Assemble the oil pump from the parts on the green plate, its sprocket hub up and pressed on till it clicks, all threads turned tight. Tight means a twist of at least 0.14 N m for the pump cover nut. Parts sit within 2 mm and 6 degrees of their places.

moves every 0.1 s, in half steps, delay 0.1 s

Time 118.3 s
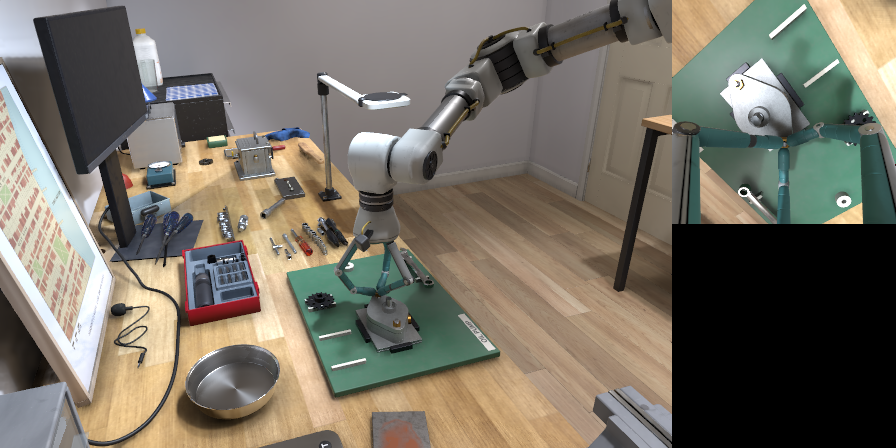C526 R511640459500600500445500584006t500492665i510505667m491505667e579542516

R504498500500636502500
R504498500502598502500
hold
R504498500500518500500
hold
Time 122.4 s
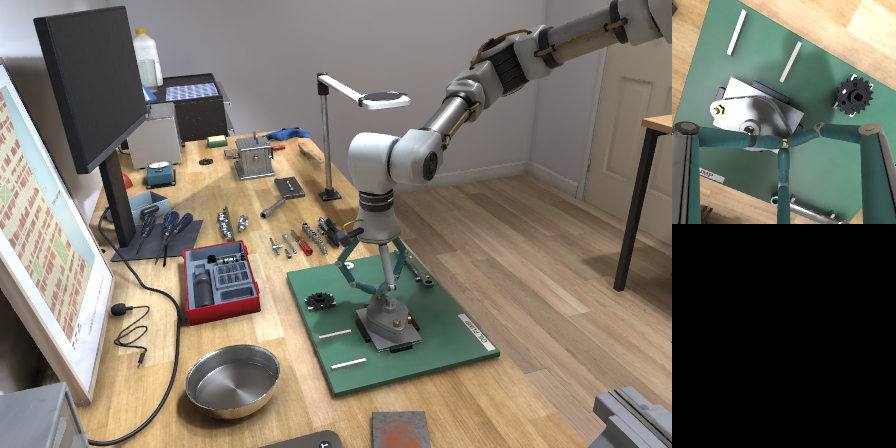C526 R511641459500600500488500599007t500492665i509506667m491505667e579543516

R504498500500552502500
hold
hold
hold
hold
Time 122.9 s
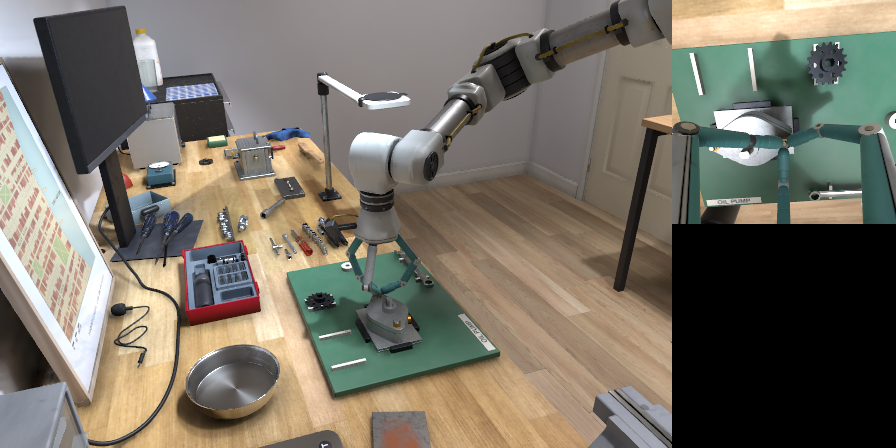C526 R511641459499600500531500595006t500492666i509506667m491505667e580545516

R504498500500494500500t500502499i496497498m504499498
R504500500500482500500t500501500i499500500m501500500
R504500500500444500500t500499500i501500500m499501500e494490501
R504500500502404500500t500498500i502501500m498501500
R502500500502374500500t500497500i503501500m497501500
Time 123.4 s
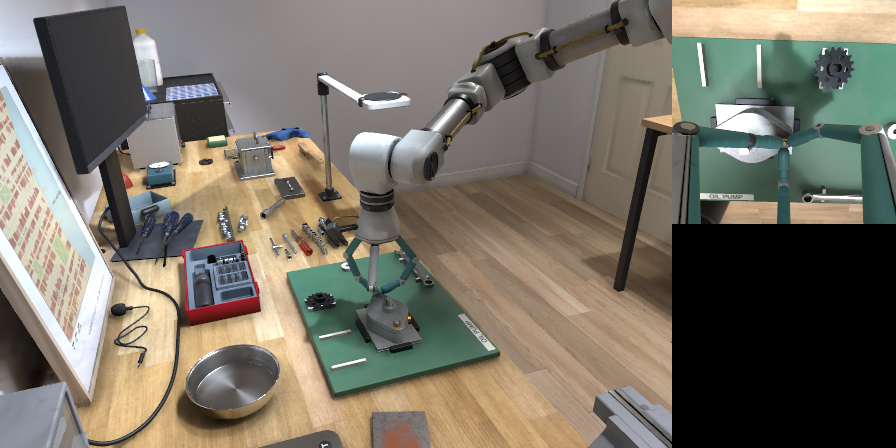C526 R511641459500600500514500599007t500492665i510506667m491505667e580544516

R502498498500362500500t500496500i503502500m497502500
R502498498500360500500t500496501m498501500
R502496498500360500500e492482501
R502496498500360500500
R502496498500360500500t500499501m500501500
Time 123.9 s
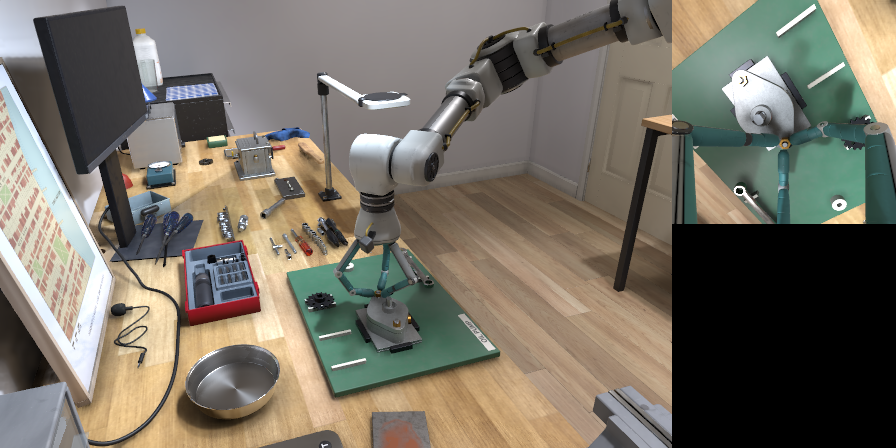C526 R511641459500600500425500566016t500487666i513508667m487507667e579541516

R502498500500360500500
R502498500500368500500t500499501
R502496500500406500500t500499501
R502496498500450500500
R502496498500482500500
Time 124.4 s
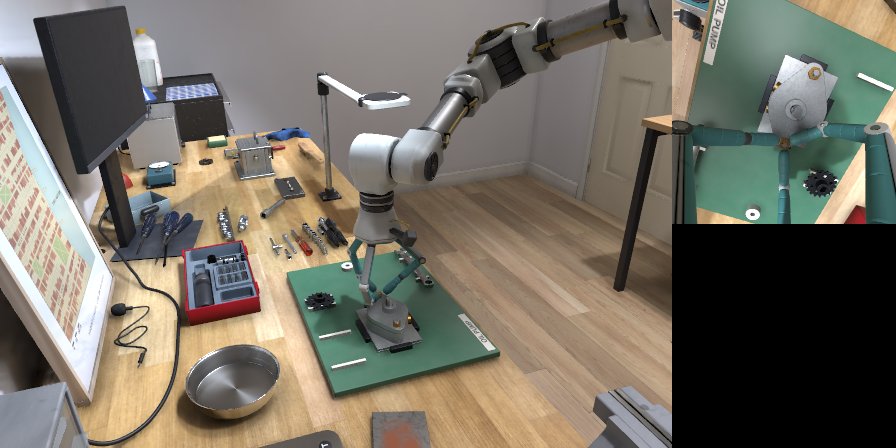C526 R511641459500600500401500483017t500485667i513508667m487508667e578539516

hold
hold
hold
R504496500500502500500t500505500i496497500m504497500
R504496500500504500500
R504498500500506500500t500505500i496497500
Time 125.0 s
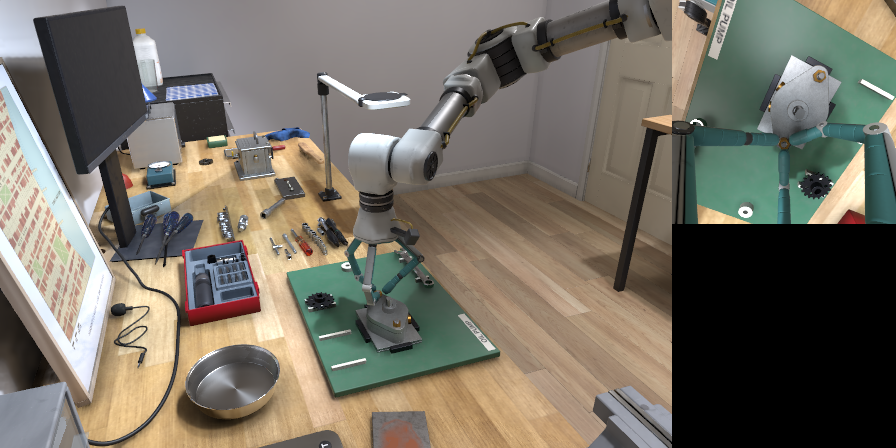C526 R511641459500600500402500479012t500488667i511507667m489506667e577539516

R504498500500516500500t500505500i499500500m499500500e498496500
R504498498500552500500t500502498i497499498m503498498
R502498498500594500500t500503497i495497497m505497497
R502500498500624500500
R502500500500638500500t500503499i494497497m506497498
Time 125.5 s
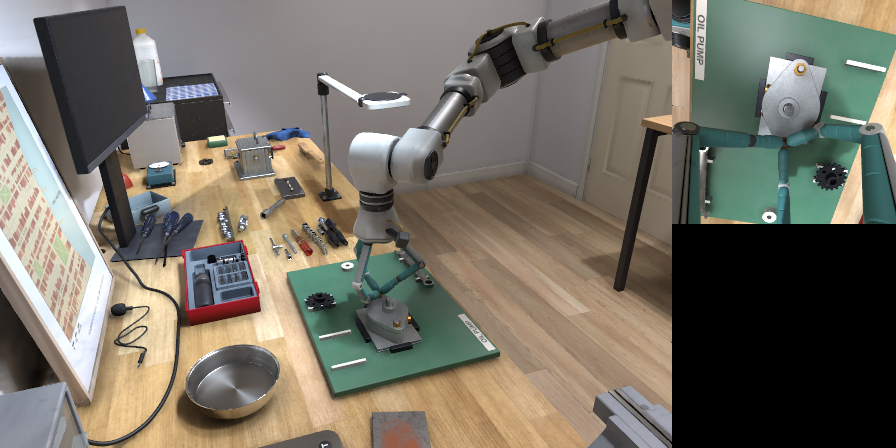C526 R511641459500600500401500514008t500492666i510505667m490505667e578539516

R504498500500642500500i493497497m507497497e504512500
R504498500500642500500t500504498i493496496
R504500500500642500500i492495496m508496496
R502500500502642500500t500505498i491495495m509496496
R504500500502644500500e506514497
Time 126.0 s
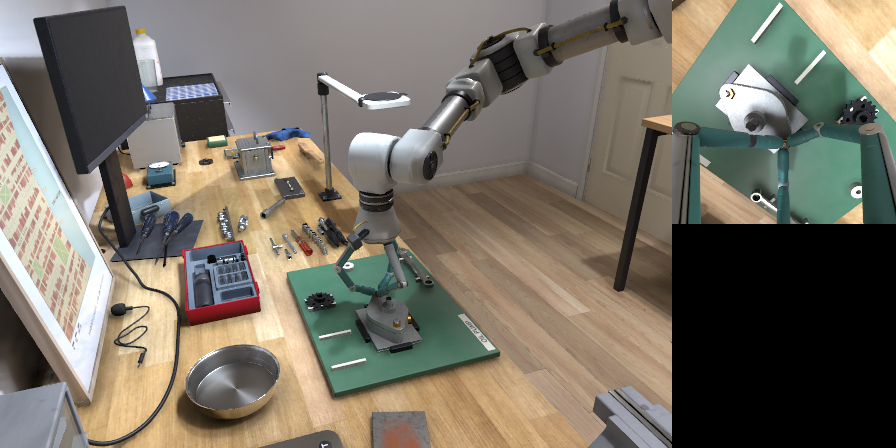C526 R511641459500600500461500592007t500492666i510506667m490505667e579542516

R504500500500636500500
R504500500500596502500
R504500500500552502500
hold
hold
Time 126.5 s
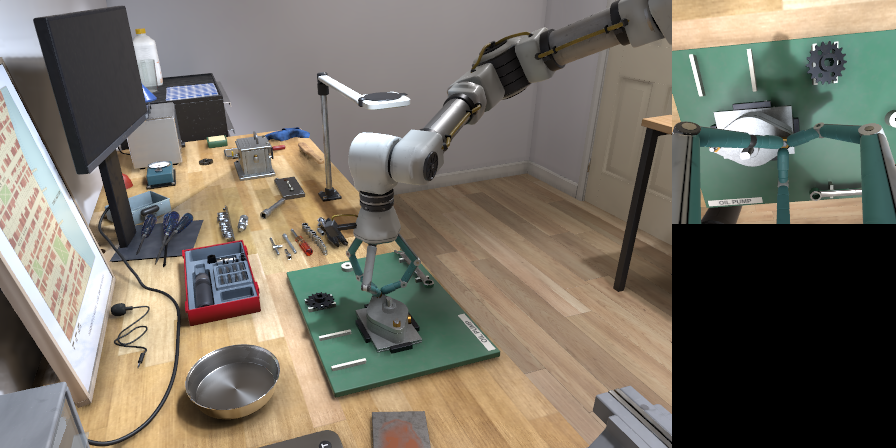C526 R511641459500600500533500594006t500492666i509506667m490504667e580544516

hold
Rt500505497i492494495m510497495
R504500500500496500500t500503499i496497498m505498498
R504500500500492500500t500500501i499500500m501500500
R504500500500466500500t500499500i501500500m499500500
R504500500502424500500t500498500i502501500m498501500
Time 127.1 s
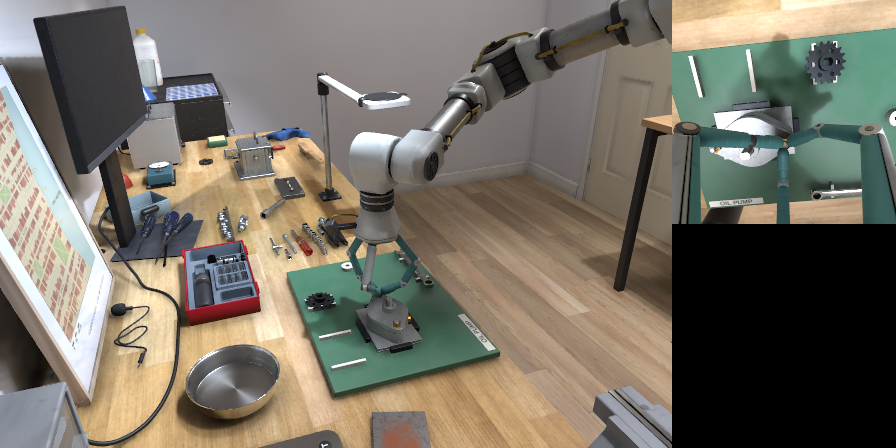C526 R511640459499600500532500595007t500492666i509506668m490504667e580544516

R504500500502386500500t500497500i503501500m497502500
R502500500502366500500t500496500i503502500m497502500e492484501
R502498500500360500500t500496501
R502498500500360500500t500497500i502501500
R502496498500360500500t500498501i501500500
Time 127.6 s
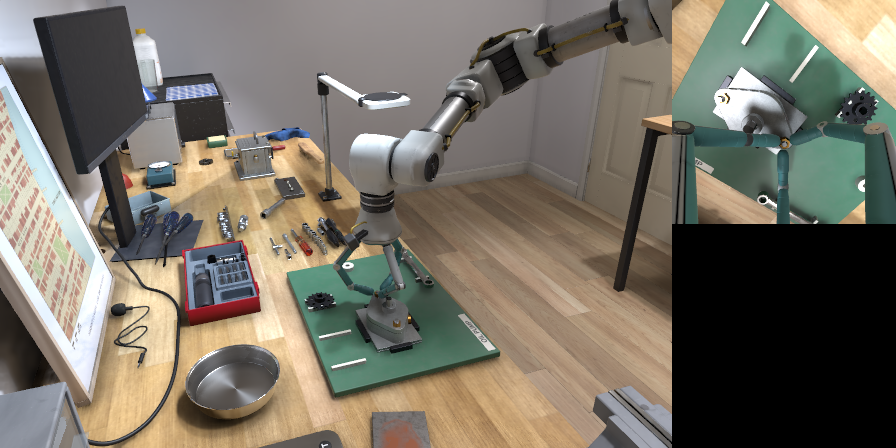C526 R511641459500600500451500587015t500487666i513508668m487506667e579542516

R504496498500360500500m500501500
R502496498500360500500t500499501i499500500e492484499
R502496498500360500500
R502498500500384500500
R502498500502428500500
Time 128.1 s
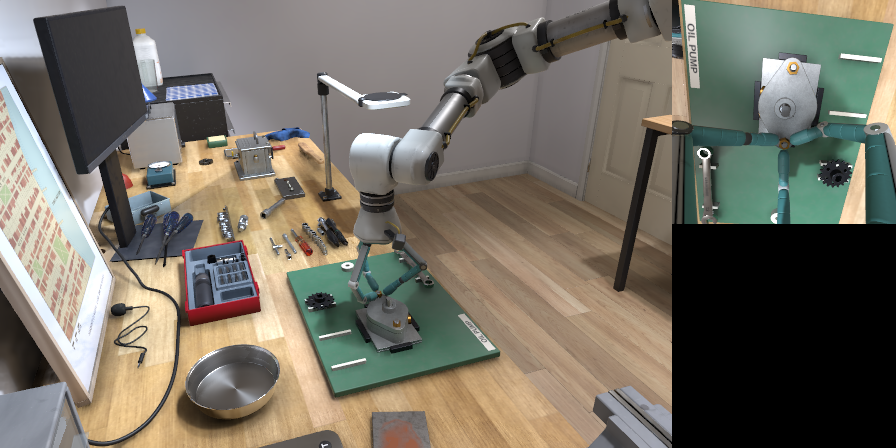C526 R511641459500600500400500504017t500486667i513508668m487507667e578539516

hold
hold
R504496498500498500500
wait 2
R502498500500502500500t500502500i498498500m502499500
R502498500500504500500t500504500i496497500m504498500
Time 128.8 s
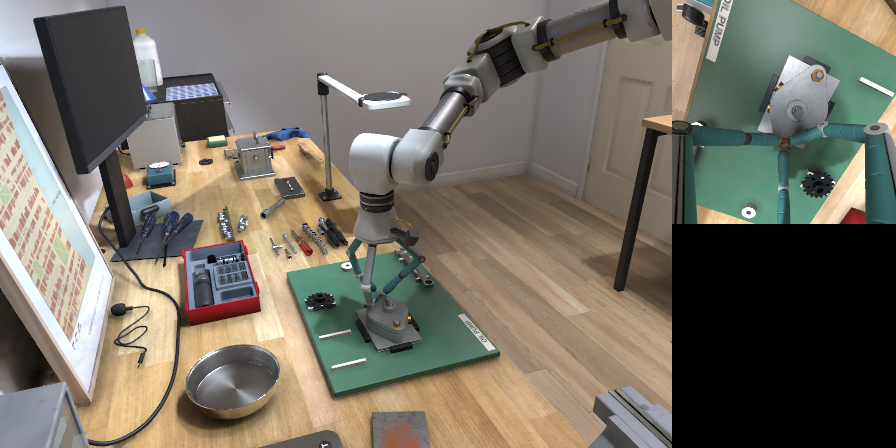C526 R511641459500600500402500482017t500486667i513508668m487507667e577538516

R502498500500506500500t500504500i496497500m504498500
R504498498500514500500t500504500i496497500m504498500
R504498500500552500500t500501501i500500499m500501500
R504498500500592500500t500502499i497498498m503498498
R502498500500624500500t500503498i494497497m505497497e504508500
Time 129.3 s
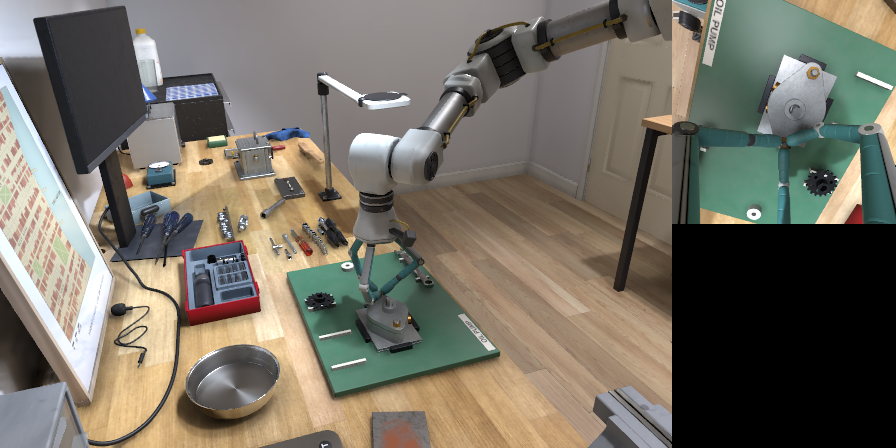C526 R511641459500600500400500493009t500490668i510505668m490506668e577539516

R502498498500636500500i494497497
R502498498500640502500i493497497m505497498
R504498498500640502500t500502499
R504498498500640502500t500503499i493497496m506497497e506514499
R504498498500640500500t500503498i493496496m507497496
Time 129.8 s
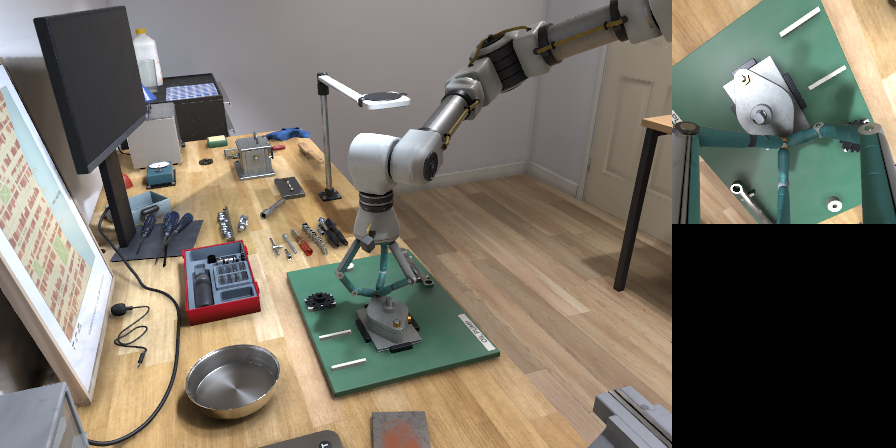C526 R511641459500600500437500577007t500492666i509505668m491505667e579541516

R504498498500640500500t500504498i492495495m508497496
R504498500500632500500
R504498500500594502500t500505497m509496495
R504498500500550502500
hold
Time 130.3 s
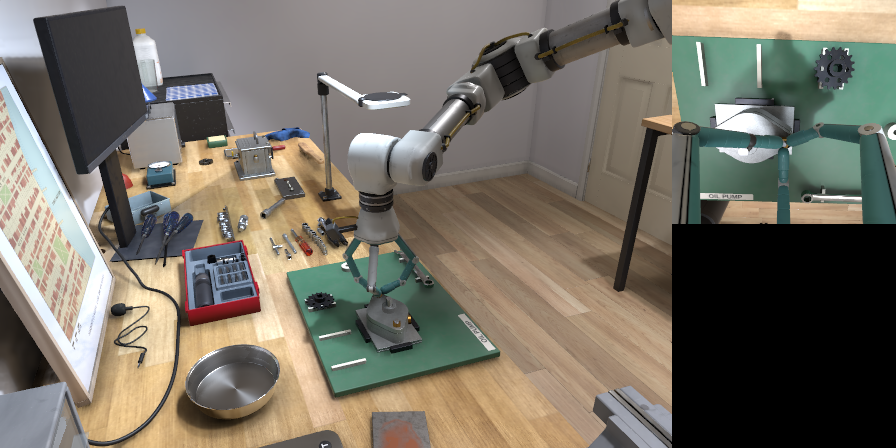C526 R511641459500600500527500596006t500492666i509505668m491505667e580544516

R504498500500504500500
hold
hold
R502498498500494500500t500502499i495497498m504498498
R504498498500484500500t500500501i499500500m501500500
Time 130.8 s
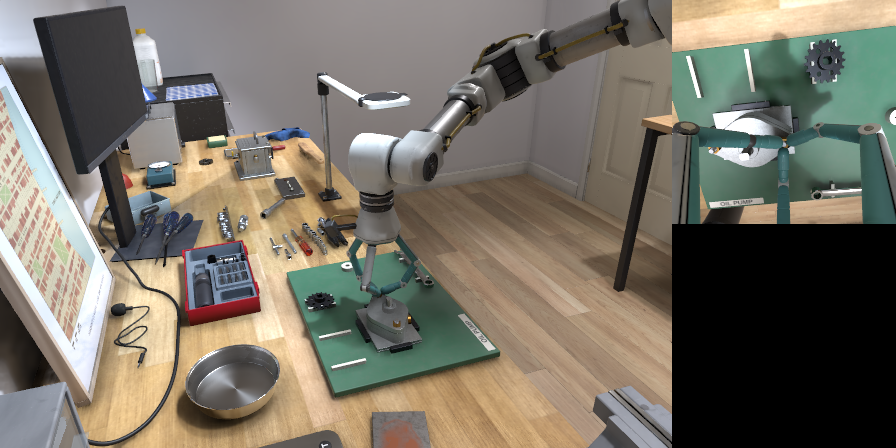C526 R511641459500600500534500594006t500492666i509505667m491504667e580545516

R504500498500446500500t500499500i501500500m499501500e494488501
R504500498500406500500t500498500i502501500m498501500
R502500500500374500500t500497500i502501500m497502500
R502498500500362500500t500496500i503501500m497502500
R502498500500360500500t500496500
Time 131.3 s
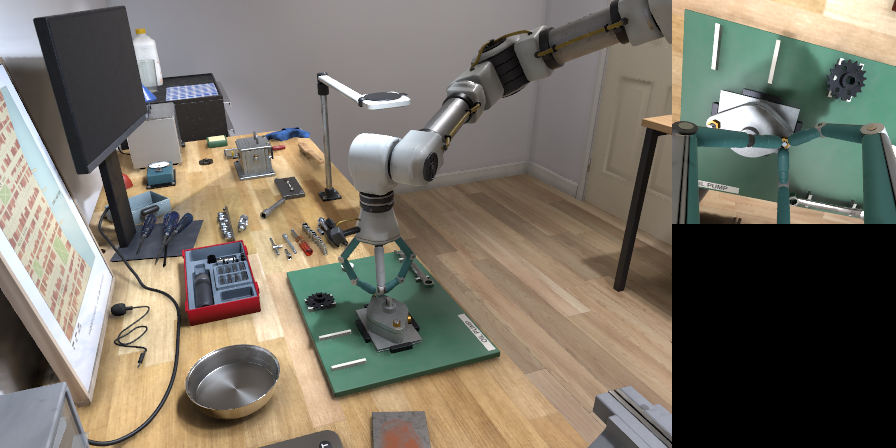C526 R511641459500600500490500600011t500490665i511507668m489505667e579543516

R502496498500360502500e492484503
R502496498500360502500t500499501
R502496498500360500500t500499501
R502496500500360500500t500499502
R502496500500368500500t500499501
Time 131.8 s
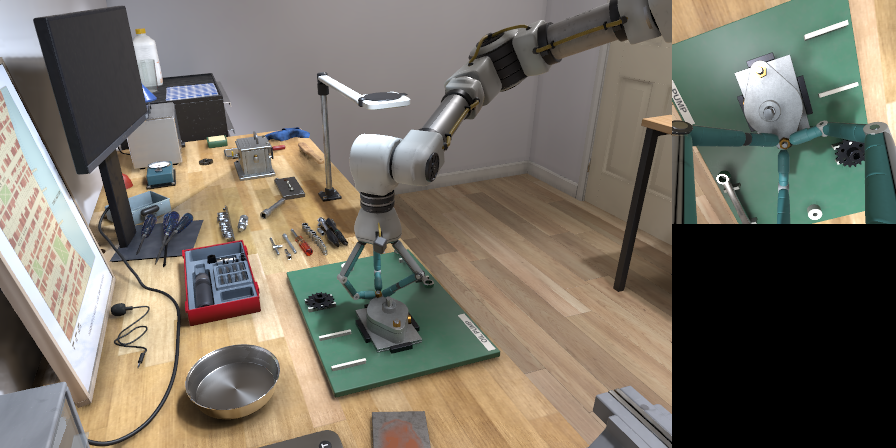C526 R511641459500600500410500543016t500486666i513507668m487507667e578540516

R502496500500406500500
R502498500502450500500m500501500
R502498500
R502498498500496500500
Re498494500
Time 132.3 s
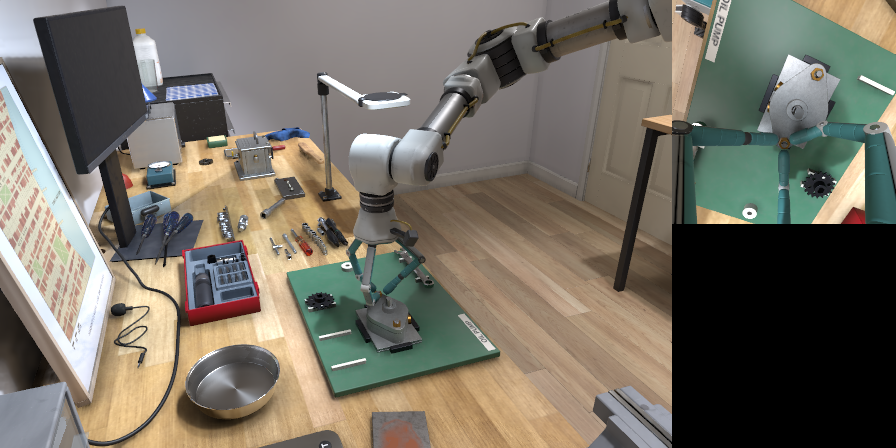C526 R511641459500600500402500483017t500485667i513507668m487508667e577539516

hold
hold
hold
hold
R504496500500502500500t500505500i495498500m504497500
R504496500500504500500
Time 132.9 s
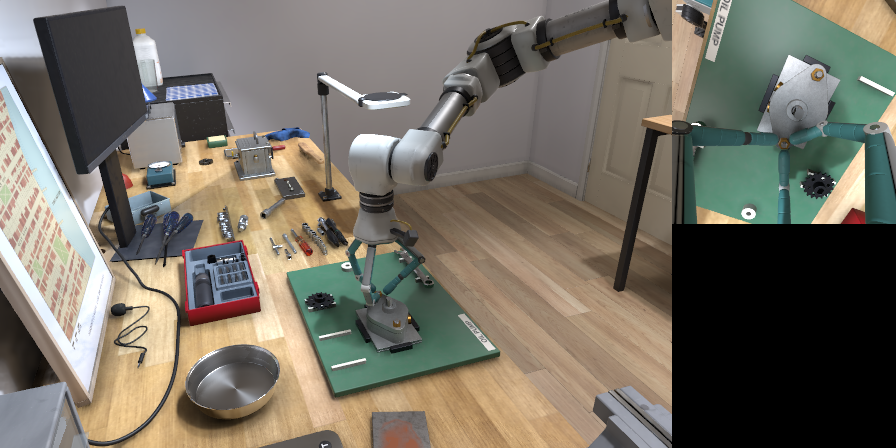C526 R511641459500600500402500483017t500485667i513507668m487508667e577538516

R504496500500506500500t500505500i495498500
R502498500500514500500t500505500i500500499m500500501
R502498500500550500500t500501499i498499498m502499499
R502498498500592500500t500503497i494497496m506497496
R502498498500624500500
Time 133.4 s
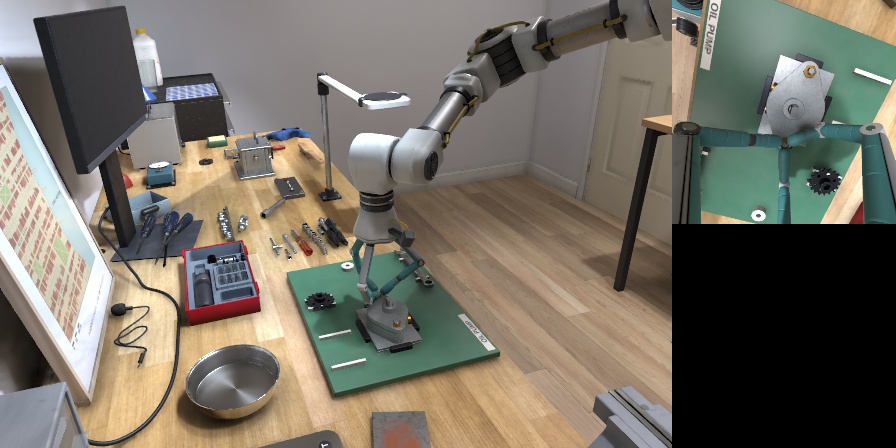C526 R511641459500600500400500500009t500491667i510506667m490506668e577538516

R504500498500636500500e504512498
R504498500500638500500t500503499i494496497m506497497
R504498500500640500500i493496497m507497497
R504498500500640500500t500504498i492495496m507496496
R504498500500640500500
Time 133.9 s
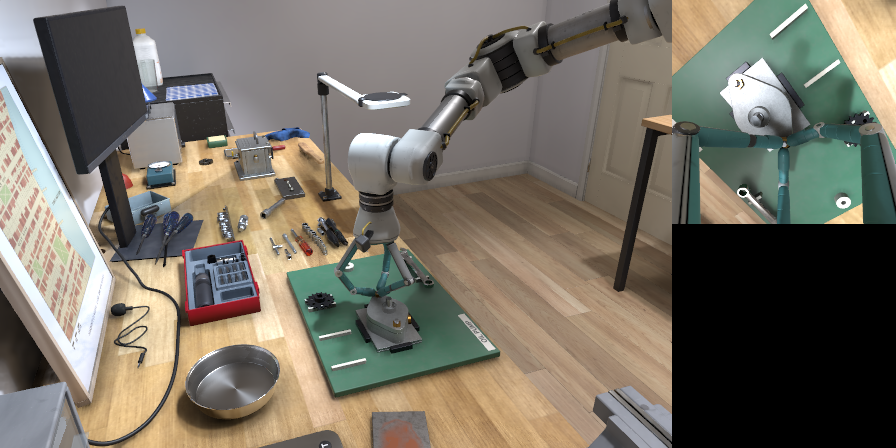C526 R511641459500600500445500583007t500492666i510505667m490505667e578541516

R504498498500640500500t500505497i491495495m509496495e506514497
R504500498500632500500
R504498498502594502500
R504498498502552502500
hold
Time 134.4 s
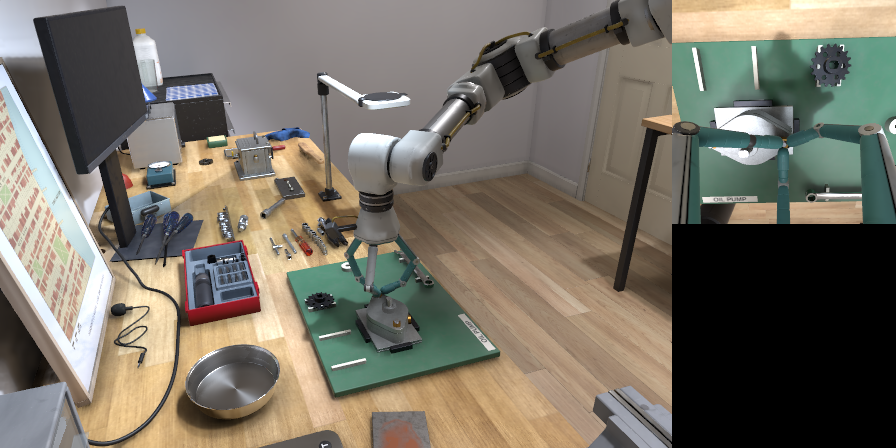C526 R511641459500600500530500595007t500492666i509505667m491504667e580544516

R504498500500504500500
hold
hold
hold
R504498498500494500500t500503499i496497498m505499498
R504500498500484500500t500500499i499500500m501500500
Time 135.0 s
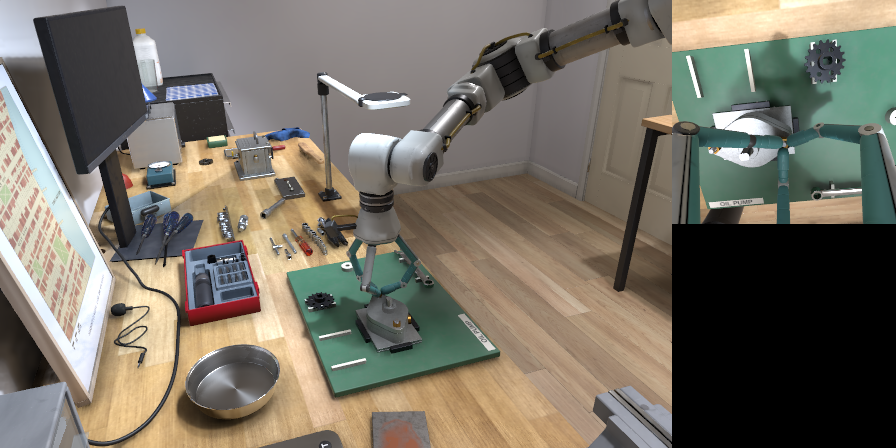C526 R511641459500600500534500594007t500492666i509505667m491504667e580544516

R504500498500446500500t500499500i501500500m499500500
R504500500500406500500t500498500i502501500m498501500
R502500500500376500500t500497500i502501500m497502500e492484503
R502498500500364500500t500496501i503501500m497502500
R500498498500360502500
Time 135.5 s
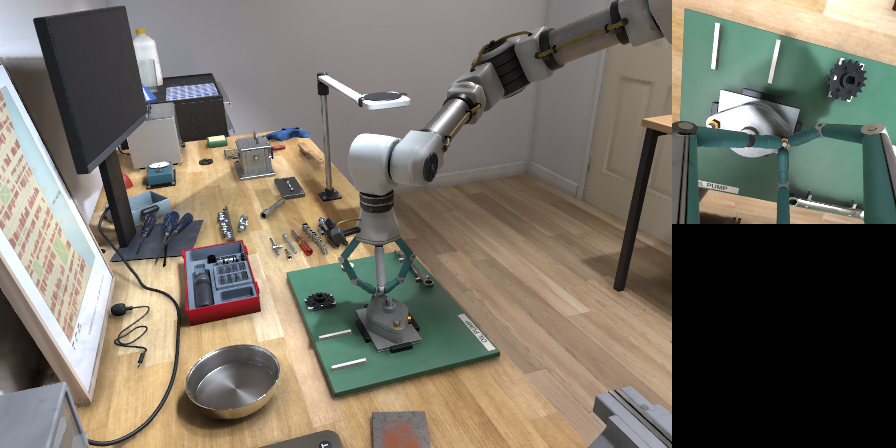C526 R511641459500600500490500600010t500490665i511507667m489505667e579543516

R502496498500360500500
R502496498500360500500t500499501
R504496500500360500500t500498501m500501500e492482501
R502496500500360500500
R502496500500366500500
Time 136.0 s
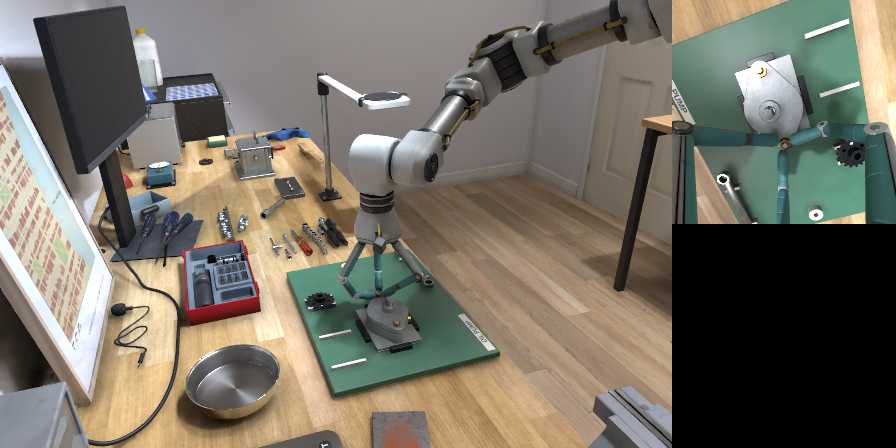C526 R511641459500600500410500544016t500486667i513507667m487507667e578540516

R502498500500404500500
hold
hold
hold
hold
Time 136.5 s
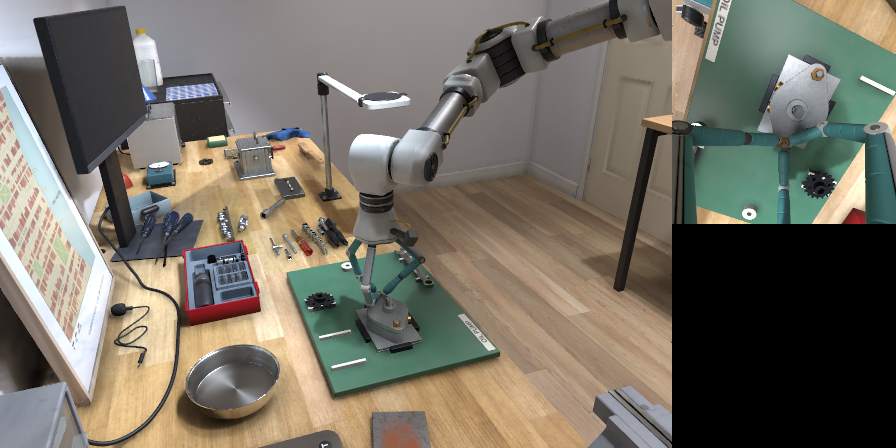C526 R511641459500600500402500483017t500485667i513507667m487507667e577538516

R502496498500502500500t500502500i498499500m502499500
R502496498500504500500t500504500i496498500m504498500
R504496498500506500500i496498500
R504498498500514502500t500504500i496498500m504498500
R504498498500550502500t500504500i500500501m500500501
R504498500500592500500t500500501i499500500m501500500
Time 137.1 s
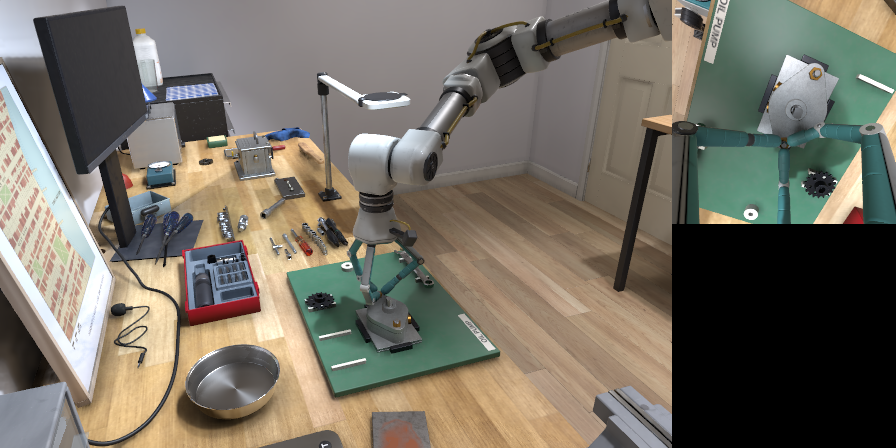C526 R511641459500600500401500486009t500489667i510506668m490506667e577538516

R502498500500624500500t500501498i496498497m504497497e502510498
R502498500500636500500t500502498i494497496m505496496
R502498500500640500500m505496497
R504498498500640500500
R504498498500640500500t500502499i494497497e506514497
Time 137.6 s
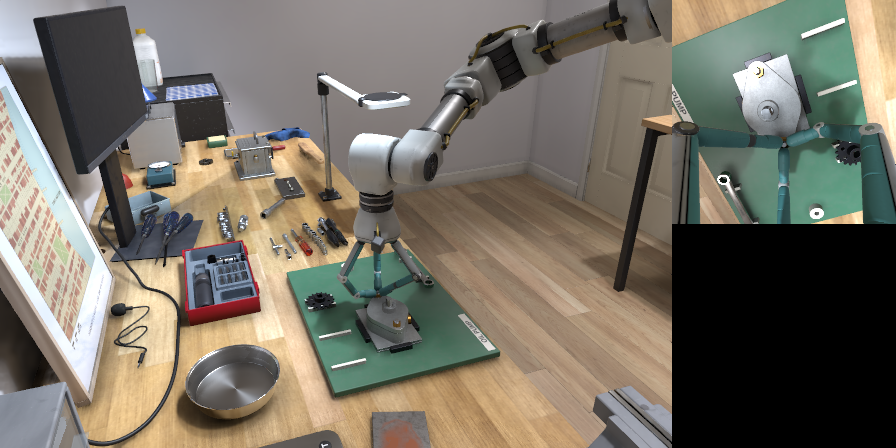C526 R511641459500600500422500563007t500491666i510505667m491505667e578540516

R504498498500640500500t500503499i494496497m506497497
R504498498500640500500t500503498i493495496m507497496
R504498498500632502500t500504498m508497496
R504498498500594502500i492495495
R504498498500550502500
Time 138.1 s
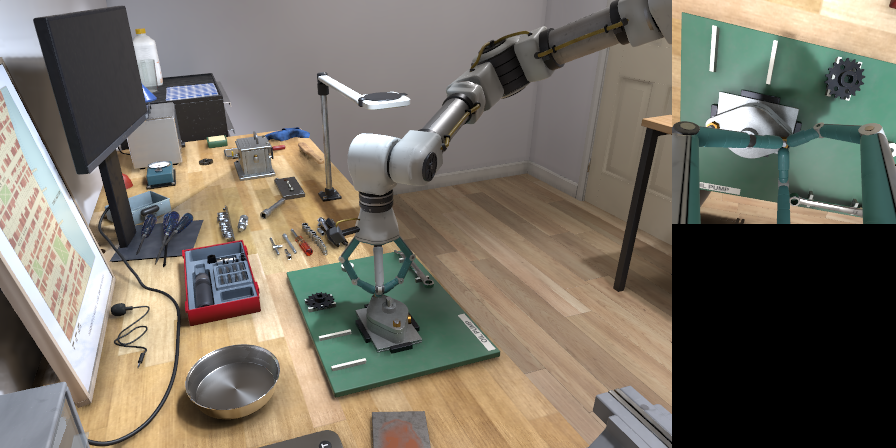C526 R511641459500600500512500599007t500492665i509506667m491505667e580544516

R504498498500518500500
hold
hold
hold
R502498498500494500500t500502499i496497498m504498498
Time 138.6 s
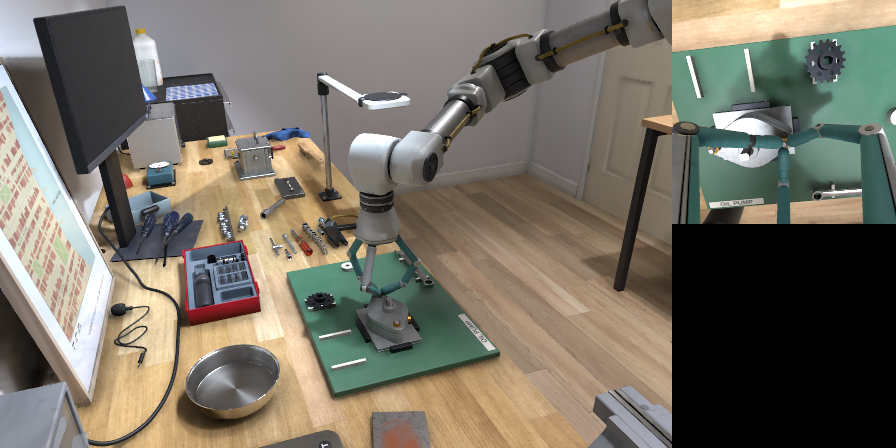C526 R511641459500600500534500594006t500492665i509506667m491505667e580545516

R502498498500484500500t500499500i499500500m501500500e496492500
R502500498500446500500i501500500m499501500
R502500498500406502500t500498500i502501500m498501500
R502500500502374502500t500497500i503501500m498501500
R502498500502364500500t500497500i503501500m497502500
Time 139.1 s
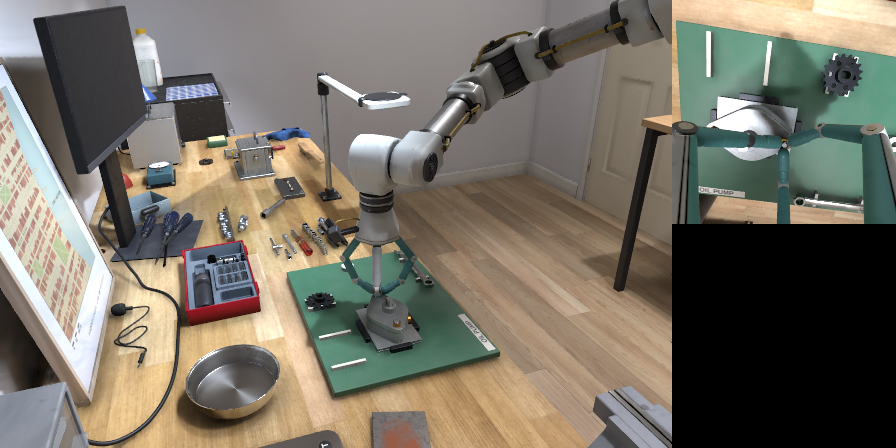C526 R511641459500600500500500600010t500490665i511507667m490505667e579544516

R502496500502360500500t500497500m498501500e492482501
R502496500500360500500t500498501
R502496500500360500500m499501500
R504498500500360500500t500499501
R502496498500360500500t500499501
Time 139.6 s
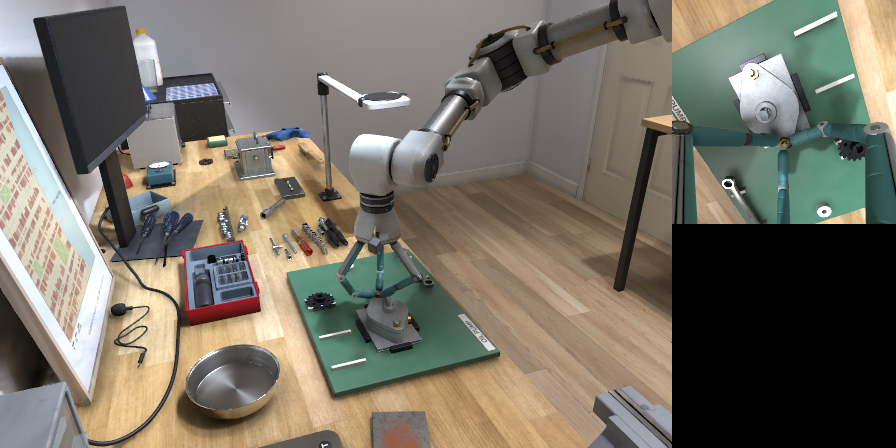C526 R511641459500600500415500552016t500486666i513508667m487507667e578540516

R504498498500368500500t500499501e492484501
R502496498500406500500t500499501m500500501
R502496500500450500500
R502496500500482500500
hold
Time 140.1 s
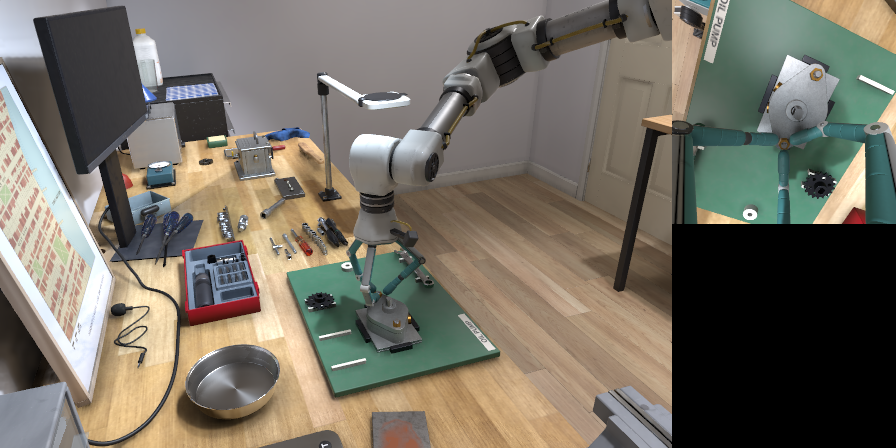C526 R511641459500600500401500483017t500485667i513508667m487507668e577538516

hold
hold
R504498500500504500500t500505500i496498500m505498500
R504498500500506500500
R504498498500506500500t500505500m505497500
R502496498500514500500t500505500i500500501m500500499
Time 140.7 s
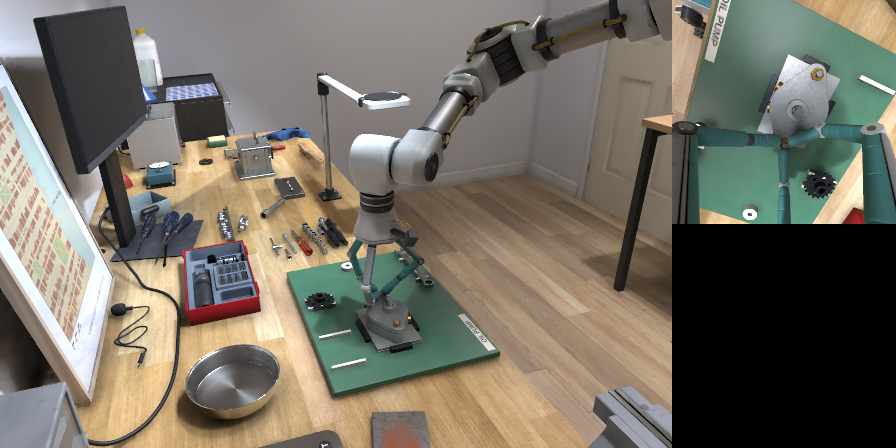C526 R511641459500600500401500484010t500489668i510506667m490506668e577538516

R502498498500550500500t500502499i498499499m503498498
R502498498500592500500t500503497i495497497m506497496
R502498498500622500500
R504500498500636500500t500503498i494497497m506497497
R504498498500640500500t500503499m507496497e504512498
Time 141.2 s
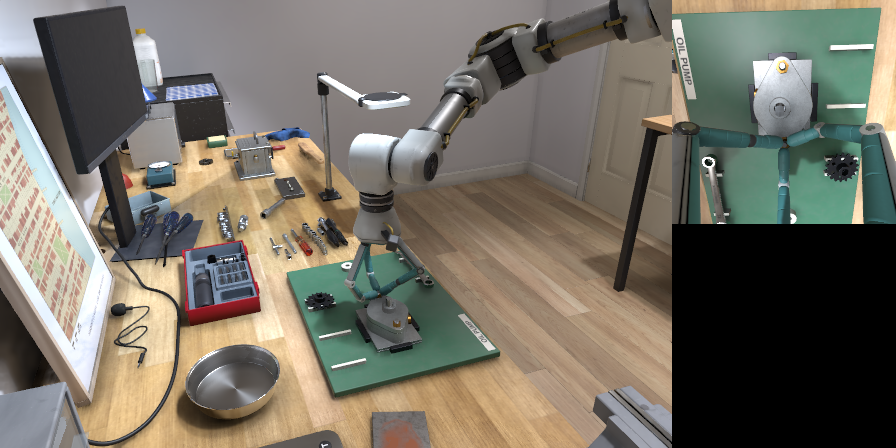C526 R511641459500600500407500536007t500492666i510506667m491505667e578539516

R504498498500640500500t500504498i493496496
R502498500500640500500t500504498m508496496
R502498500500640500500t500505497i492495495m509496495
R504498500500640500500
R504498500500632500500e506512499
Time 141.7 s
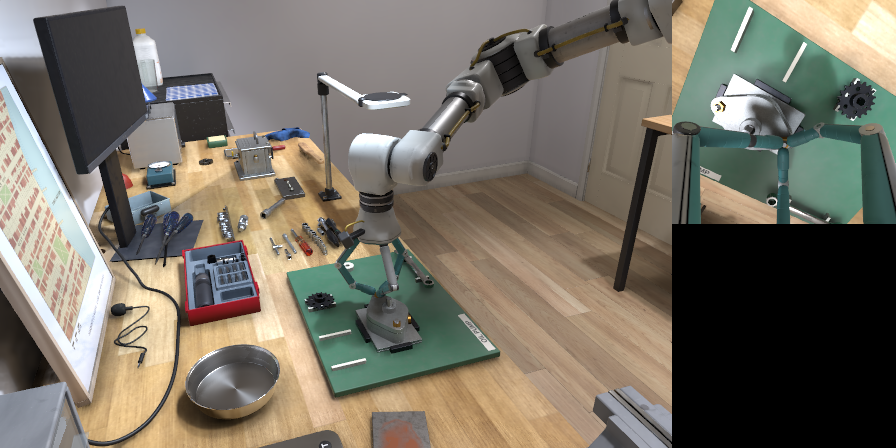C526 R511641459500600500482500598007t500492666i509506667m491504667e579542516

R504498500500594500500
R504498500502550500500
R504498500502518500500
hold
hold
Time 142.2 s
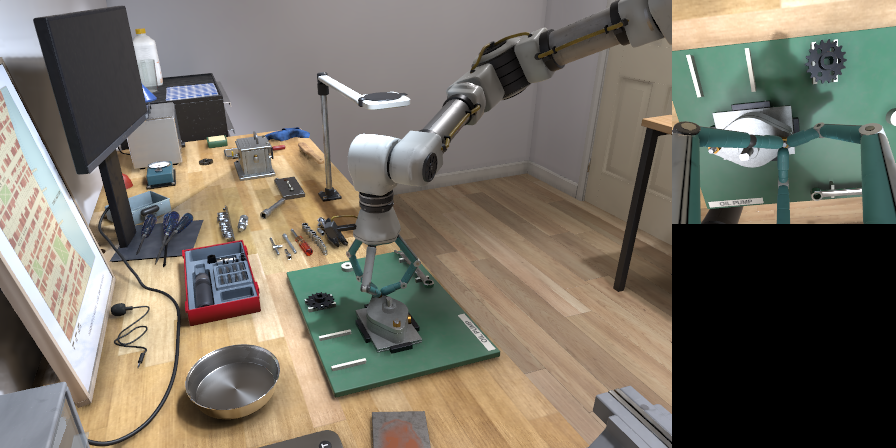C526 R511641459500600500534500594006t500492666i509506667m491504667e580544516

hold
R502500500500494502500t500503499i496497498m505498498
R502500500500484502500t500501500i499500500m501500500
R504500500500446500500t500499500i501500500m499500500
R502500500500406500500t500498500i502501500m498501500
R502500500500376500500t500497500i503501500m497502500
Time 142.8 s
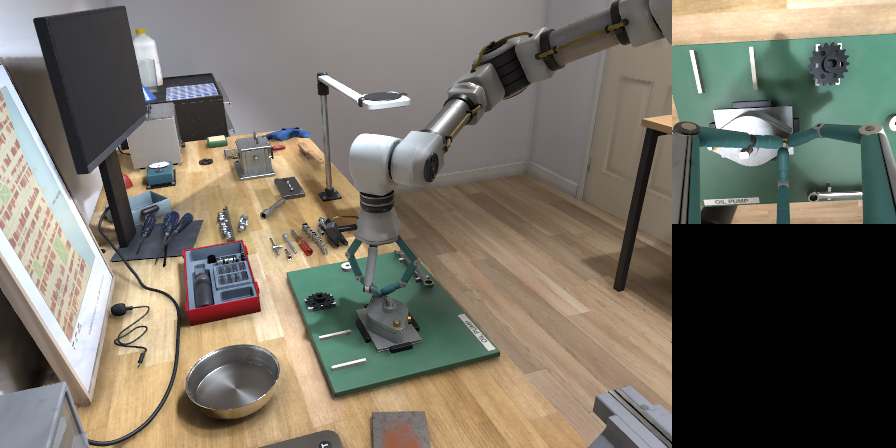C526 R511641459500600500524500597007t500492666i510506667m491504667e580544516

R502498500500362500500t500496500i503502500m497502500e492482503
R504498498500358500500t500496501i501501500
R502496498500358500500t500497501
R502496498500360500500m499501500
R502496498500360500500t500499501i501500500m500501500
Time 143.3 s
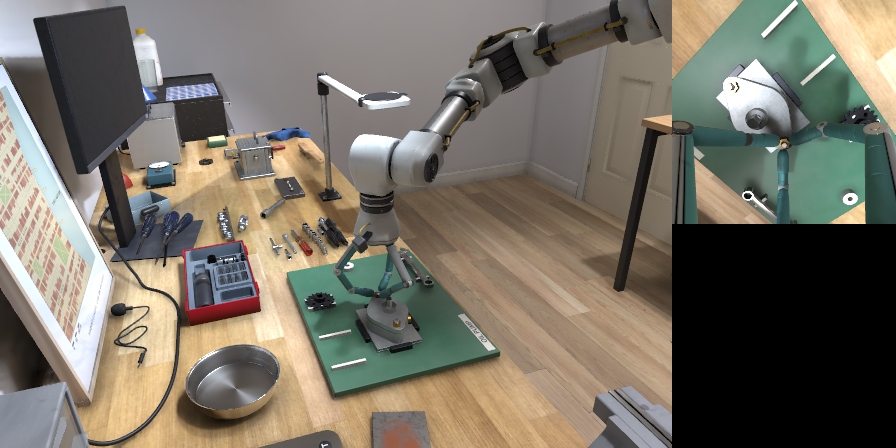C526 R511641459500600500434500575015t500487666i512508667m487506667e578541516

R502496498500360500500t500499501e492486499
R502498498500368500500
R502498500500406500500
R502496500500450500500
hold
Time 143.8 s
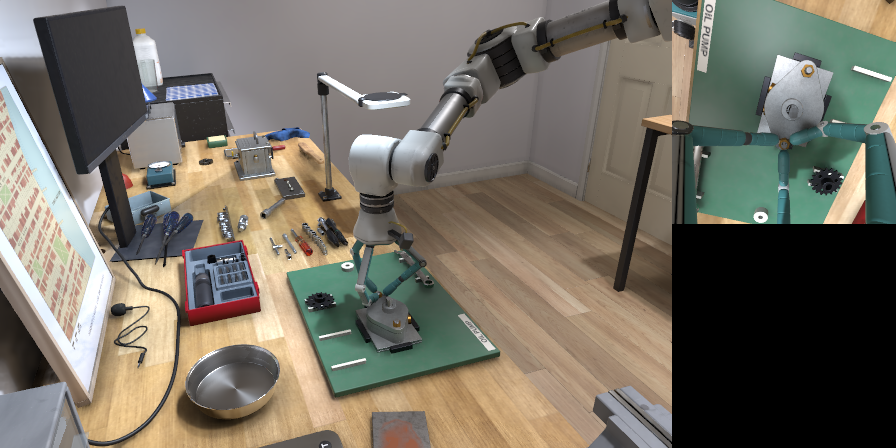C526 R511641459500600500401500490017t500486667i513508667m487507667e577539516

hold
hold
hold
R502498498500502500500t500505500i496498500m504498500
R504498498500504500500
R504498498500506500500t500505500i496498500m504498500
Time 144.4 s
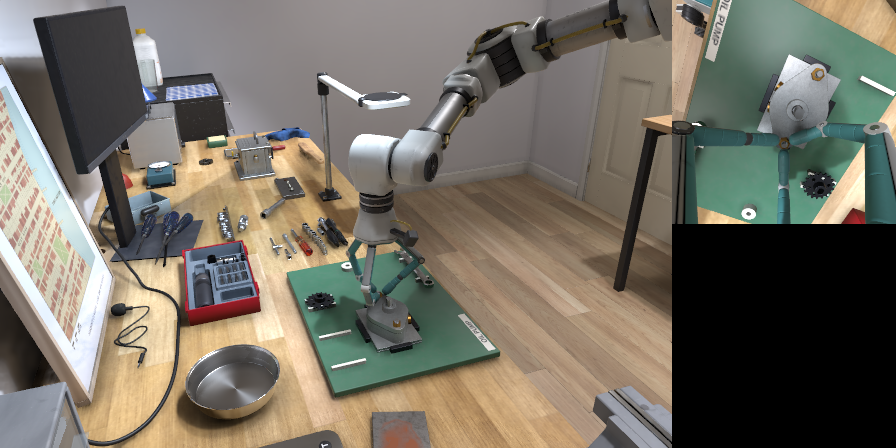C526 R511641459500600500401500483012t500488667i512507667m489506667e577538516

R504498500500514500500t500499500i496498500m501500500
R502498500500550500500t500501499i499499499m502499499
R502498500500592500500t500504497i496497497m505497497e502506500
R504498500500624500500
R504498500500636500500t500503499
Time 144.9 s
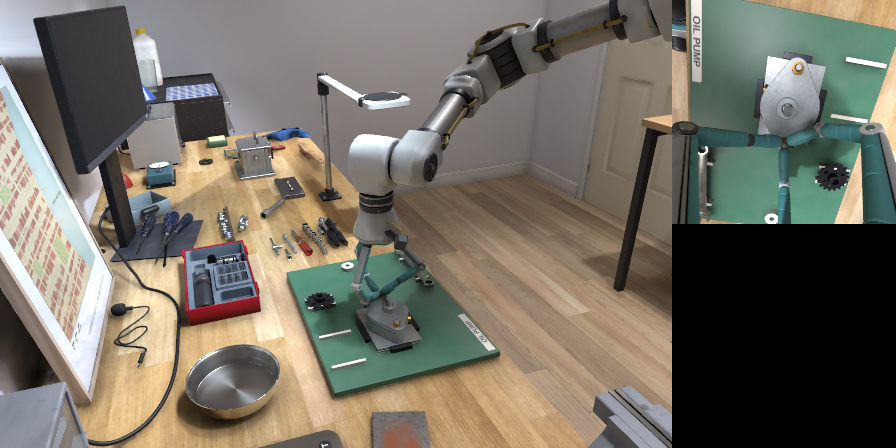C526 R511641459500600500401500517008t500491666i510505667m490506667e577539516

R504498498500640500500t500502499i495498497m505497497
R504498498500640500500t500503499i494497497m506496497e506514497
R504498500500640502500i493497496m506496496
R504498500500640502500t500504498i493496496m507496496
R504498500500640500500i492496495m508496495
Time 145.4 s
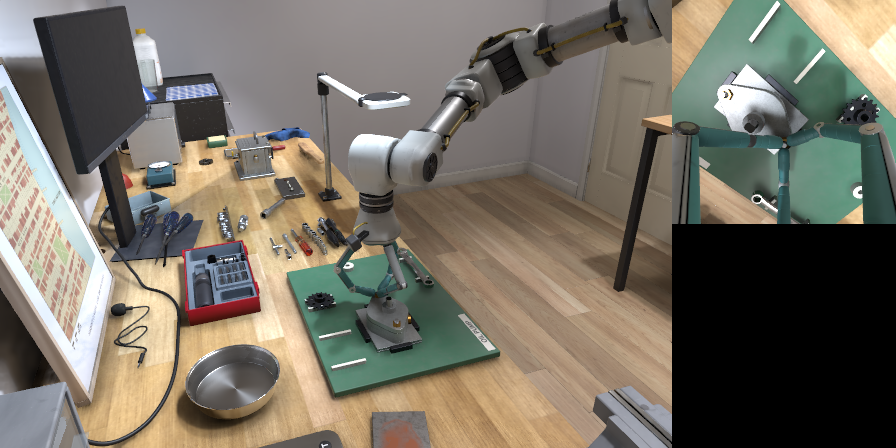C526 R511641459500600500463500593007t500492665i510505667m491505667e579542516

R502498500500632500500t500505497i492495495e504512498
R502498500500594500500
R502498500502552500500
hold
Rt500503499i495496497m505499497
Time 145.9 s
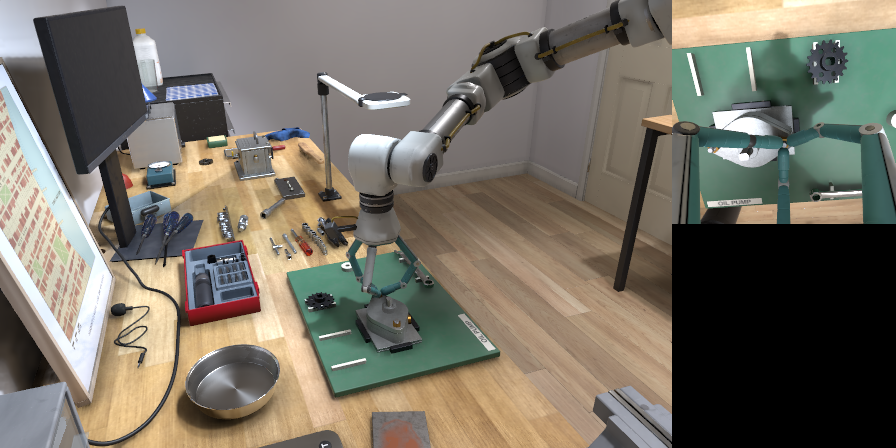C526 R511641459500600500533500594007t500492665i510505667m491505667e580544516

R502498500500500502500i494496497m506498497
Rt500504498i493495496m507498496
Ri494496496m506498497
Ri493495496m507498497
R502498500500498500500t500502499i497497498m504499498
R502498500500492500500t500500501i499500500m501500500
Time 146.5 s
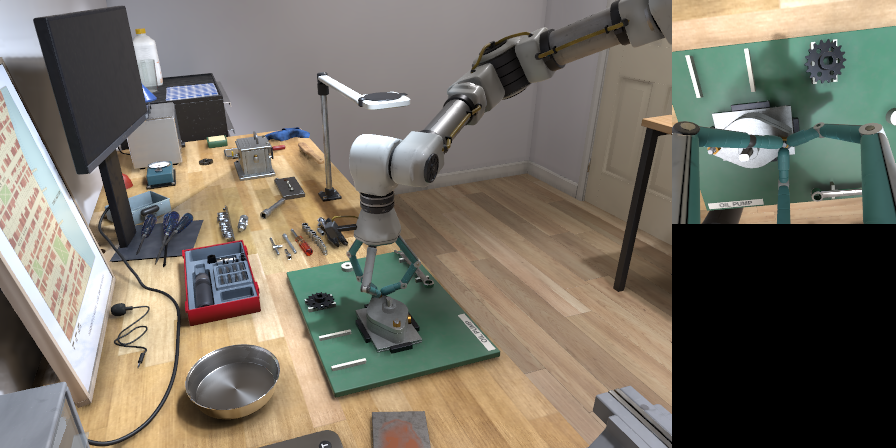C526 R511641459500600500534500594007t500492665i510505667m491505667e580544516

R502498500500466500500t500499500i501500500m499501500
R502498498500426500500t500498500i502501500m498501500
R504500498500390500500t500497500i503502500m497501500
R504498498500368500500t500497500i503502500m497501500
R504498498500362500500t500497500m498501500e492482501
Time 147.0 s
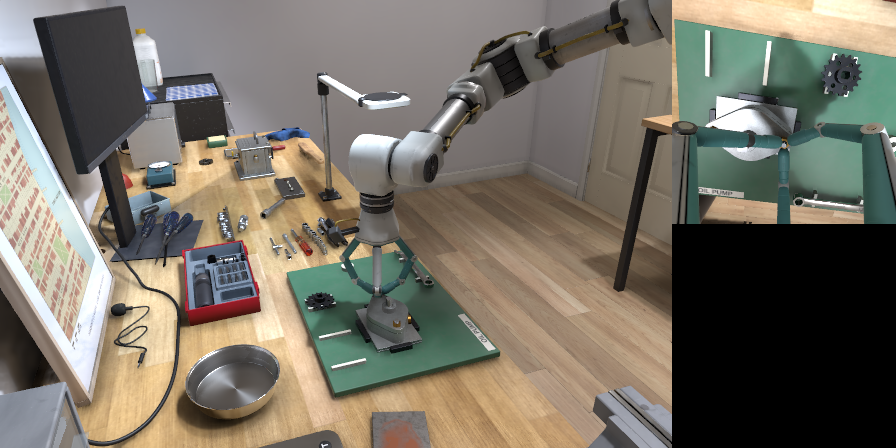C526 R511641459500600500500500600010t500490665i511506667m489506667e579543516

R502496498500360500500t500498500
R502496500500360500500t500498501
R502498498500360500500m500501500
R502496498500360500500t500499501
R502498498502360500500t500499501e492486499
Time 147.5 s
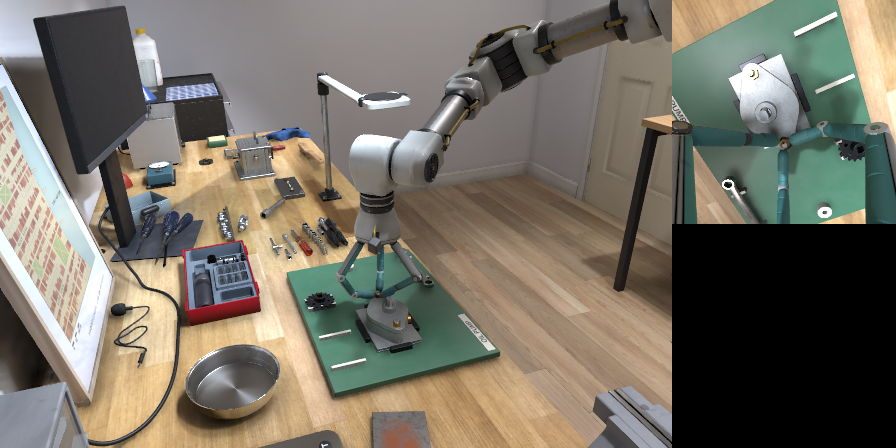C526 R511641459500600500415500552016t500486666i513507667m487507667e578540516

R502496500502384500500
R504498500500428500500
R504496500500468500500
hold
R502496498
